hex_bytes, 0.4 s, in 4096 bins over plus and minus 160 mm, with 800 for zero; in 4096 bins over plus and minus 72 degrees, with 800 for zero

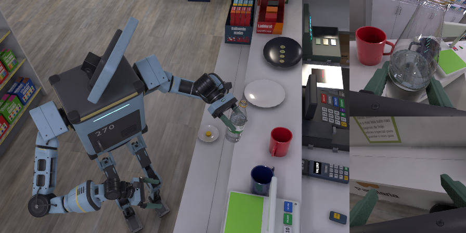R -211 1311 707, 84 53 13, 14 1 -99, 110. L 147 996 820, 57 40 -72, -74 -13 -66, 56. Camera 1469, -8 75 66, 99 10 0

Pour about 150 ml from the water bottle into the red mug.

8008008008008008000057E18199157527046BF870
